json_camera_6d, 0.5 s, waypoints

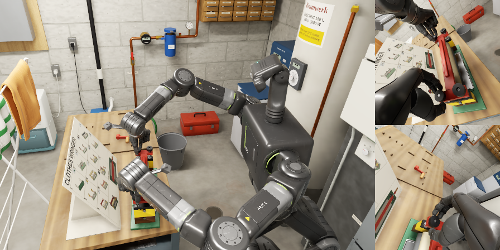R -217 104 1179, -3 84 53, 2 -53 85, 28, tips 15 24 124, 24 67 125, 7 67 125, -10 42 56, -22 42 51. L -182 250 953, -3 85 53, 40 49 -77, 27, tips 15 -26 124, 24 -68 126, 6 -68 125, -10 -43 56, -22 -41 51. Base. Camera 881, 3 -84 -54
{"right": {"position": [-0.217, 0.104, 1.179], "rotation": [-0.999, -0.038, 0.002, 0.022, -0.534, 0.845], "gripper": 0.028, "thumb": [0.015, 0.024, 0.124], "index": [0.024, 0.067, 0.125], "middle": [0.007, 0.067, 0.125], "ring": [-0.010, 0.042, 0.056], "little": [-0.022, 0.042, 0.051]}, "left": {"position": [-0.182, 0.250, 0.953], "rotation": [0.917, -0.190, 0.351, 0.399, 0.494, -0.773], "gripper": 0.027, "thumb": [0.015, -0.026, 0.124], "index": [0.024, -0.068, 0.126], "middle": [0.006, -0.068, 0.125], "ring": [-0.010, -0.043, 0.056], "little": [-0.022, -0.041, 0.051]}, "base": [0.000, 0.000, 0.000]}

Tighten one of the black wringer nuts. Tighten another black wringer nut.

{"right": {"position": [-0.218, 0.103, 1.179], "rotation": [-0.633, 0.404, -0.660, -0.773, -0.360, 0.522], "gripper": 0.030, "thumb": [0.015, 0.023, 0.124], "index": [0.024, 0.069, 0.125], "middle": [0.007, 0.070, 0.125], "ring": [-0.010, 0.040, 0.064], "little": [-0.021, 0.039, 0.058]}, "left": {"position": [-0.182, 0.249, 0.953], "rotation": [0.251, -0.517, 0.819, 0.968, 0.154, -0.199], "gripper": 0.028, "thumb": [0.015, -0.025, 0.124], "index": [0.024, -0.068, 0.126], "middle": [0.006, -0.069, 0.125], "ring": [-0.010, -0.041, 0.059], "little": [-0.021, -0.040, 0.052]}, "base": [0.000, 0.000, 0.000]}
